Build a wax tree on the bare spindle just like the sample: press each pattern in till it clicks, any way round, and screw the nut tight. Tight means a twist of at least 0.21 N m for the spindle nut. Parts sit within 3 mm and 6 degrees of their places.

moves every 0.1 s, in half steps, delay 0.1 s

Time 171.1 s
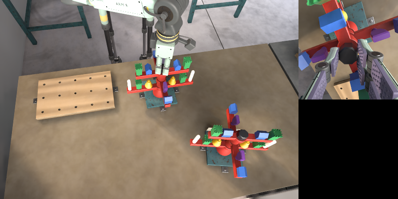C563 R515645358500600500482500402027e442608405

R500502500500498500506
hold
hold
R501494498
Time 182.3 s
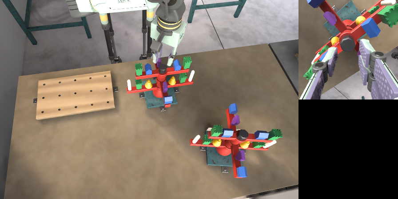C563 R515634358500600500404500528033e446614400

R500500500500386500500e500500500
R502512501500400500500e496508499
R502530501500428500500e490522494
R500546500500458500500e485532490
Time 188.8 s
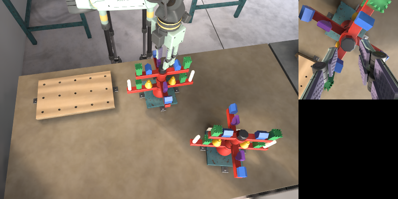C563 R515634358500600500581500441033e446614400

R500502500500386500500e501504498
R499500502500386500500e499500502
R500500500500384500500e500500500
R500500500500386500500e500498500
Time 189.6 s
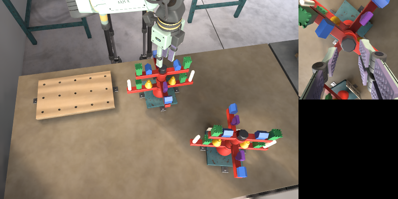C563 R515634358500600500547500588033e446614399

R500500500500386500500e502500501
R500500500500384500500e502500501
R500500500500384500500e500500500
R500500500500386500500e500500500
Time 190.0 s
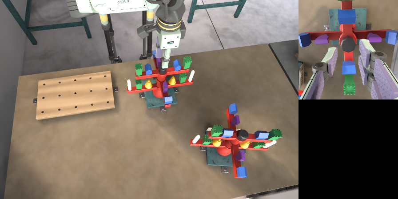C563 R515634358500600500465500594033e446614399

R500500500500386500500e500500500
R500500500500386500500e500500500
R500500500500384500500e500498500
R500500500500384500500e500500500
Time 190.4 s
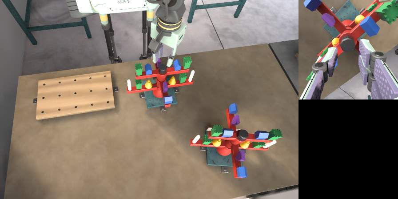C563 R515634358500600500406500535033e446614399

R500500500501386498500e500500500
R500500500501384498500e500500500
R500514500500404500500e494508498
R500534500500436500500e488522493
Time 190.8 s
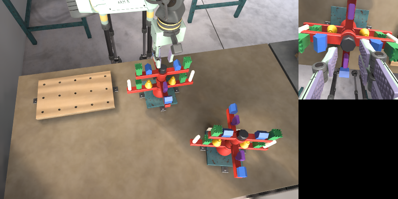C563 R515635358500600500410500457033e446615399

R500550500500464500500
R500552500500486500500
R500540500
R500520500
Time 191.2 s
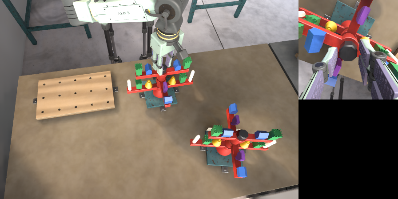C563 R515645358500600500418500443033e443621397

hold
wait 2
R500500500500500500466
hold
hold
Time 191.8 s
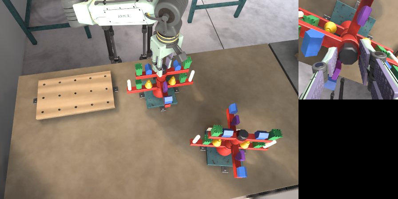C563 R515646358500600500418500443031e443622397

hold
hold
hold
R500500500500518500500
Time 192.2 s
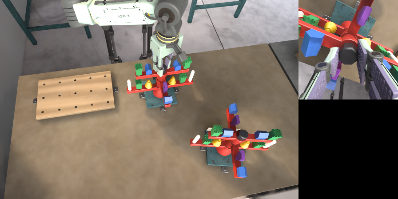C563 R515646358500600500418500443027e443622397

R500498500500552500500e496482511
R500498500500584500500
R500498500500606500500e495468518
R500498500500616500500e496462522
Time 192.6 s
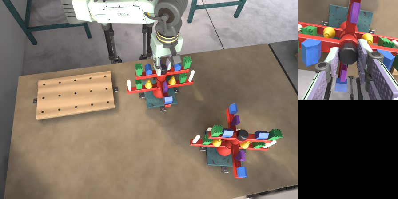C563 R515646358500600500401500484027e442617400

R500498500500620500500
R500498500500618500500
R500498500500618500500e501484509
R498498499500618500500e501500498
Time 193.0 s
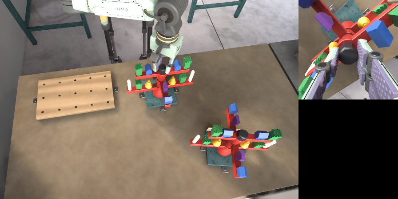C563 R515646358500600500426500567027e441612403

R498498499500622500500
R500498500500620500500e503498499
R500498500500622500500
R500498500500622500500e501502498
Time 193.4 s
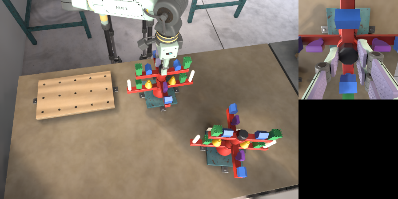C563 R515646358500600500505500600027e441611403

R498498499500620500500e501504496
R498498499500622500500e501502498
R498498499502622501500e503502497
R500498500502622501500
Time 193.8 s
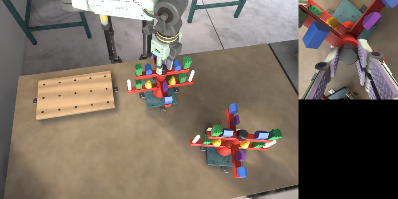C563 R515646358500600500581500558027e441612403

R500498500500618500500e499498502
R500498500500620500500
R500498500500620500500e501504498
R500498500500622500500e499504497
